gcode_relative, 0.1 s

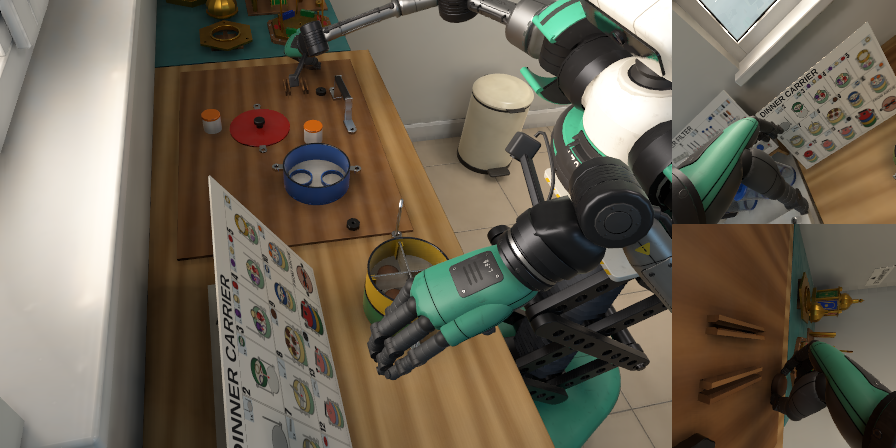R 484 -675 23, -47 -46 -75, 70 -71 -1, 18, tips 15 24 124, 15 69 125, 7 44 65, -10 41 59, -21 40 53. L 505 334 315, 0 0 -100, -100 0 0, 96, tips 15 12 123, 21 -106 124, 4 -106 125, -13 -107 122, -28 -104 102. Base. Camera 669 597 802, -14 -66 -74, -98 18 2

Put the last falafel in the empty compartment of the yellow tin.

T1 G91 G1 X0.0 Y0.0 Z0.0 A0.0 B0.0 C0.0 S2.5
